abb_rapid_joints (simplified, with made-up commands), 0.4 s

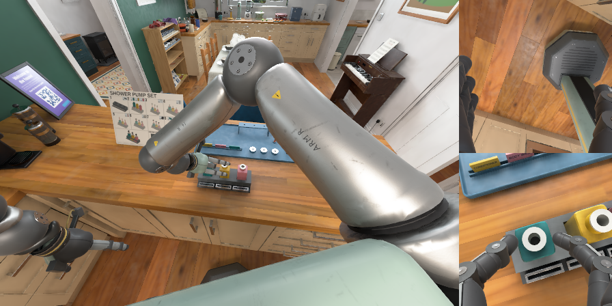R joints 113 -17 -128 94 -75 -5 -40, 556 -6 1060, 52 -35 -78, -55 -84 2, 37, tips 0 -28 145, 23 97 134, 0 26 147, -23 97 134. L joints 124 85 -133 143 -82 -6 -123, 299 362 1038, 0 0 -100, 0 -100 0, 126, tips 0 76 145, 23 -74 147, 0 -74 147, -23 -74 147. Torso joints 864. Base. Camera 131 -14 1589, 65 -15 -75, -22 -98 0
T_ROB_R: MoveAbsJ [112.6,-16.7,-128.1,93.8,-75.1,-5.1,-40.3], v10, fine, tool0;
T_ROB_R: g_MoveTo 37.2;
T_ROB_R: Set_thumb [0.0,-28.5,145.0];
T_ROB_R: Set_index [23.0,97.0,133.7];
T_ROB_R: Set_middle [0.0,26.4,146.6];
T_ROB_R: Set_ring [-23.0,96.8,134.2];
T_ROB_L: MoveAbsJ [124.0,85.1,-132.9,143.2,-82.4,-5.9,-123.3], v10, fine, tool0;
T_ROB_L: g_MoveTo 126.1;
T_ROB_L: Set_thumb [0.0,75.7,144.9];
T_ROB_L: Set_index [23.0,-74.1,146.5];
T_ROB_L: Set_middle [0.0,-74.1,146.5];
T_ROB_L: Set_ring [-23.0,-74.1,146.5];
Set_torso [864.1];
Set_base [0.0,0.0,0.0];

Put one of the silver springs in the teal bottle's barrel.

T_ROB_R: MoveAbsJ [112.9,-16.6,-127.9,93.9,-75.2,-4.9,-40.4], v10, fine, tool0;
T_ROB_R: g_MoveTo 37.5;
T_ROB_R: Set_index [23.0,101.8,129.9];
T_ROB_R: Set_middle [0.0,26.3,146.6];
T_ROB_R: Set_ring [-23.0,101.8,129.0];
Set_base [0.0,-0.2,0.0];
